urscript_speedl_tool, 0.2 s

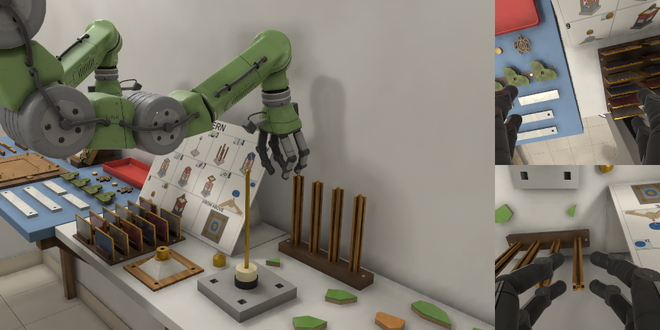R 84 340 1050, 14 98 11, -64 0 77, 27, tips 18 -21 146, 18 22 147, -18 21 147, -18 -21 147. L -361 338 1311, 0 100 0, 47 0 -88, 126, tips 18 74 147, 18 -74 147, -18 -74 147, -18 74 147. Base. Camera 561, 0 30 95, 100 -1 0

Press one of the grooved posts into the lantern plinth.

speedl(in_tool([-0.182, 0.004, 0.016, -0.02, 0.05, -0.18]), a=5) # right
rq_move(199) # right
set_thumb([0.000, 0.000, 0.000]) # right
set_index([0.000, 0.000, 0.000]) # right
set_middle([0.000, 0.000, 0.000]) # right
set_ring([0.000, 0.000, 0.000]) # right
speedl(in_tool([0.000, 0.000, 0.000, 0.00, 0.00, 0.00]), a=5) # left
rq_move(0) # left
set_thumb([0.000, 0.000, 0.000]) # left
set_index([0.000, 0.000, 0.000]) # left
set_middle([0.000, 0.000, 0.000]) # left
set_ring([0.000, 0.000, 0.000]) # left
set_base([0.000, 0.000, 0.00])
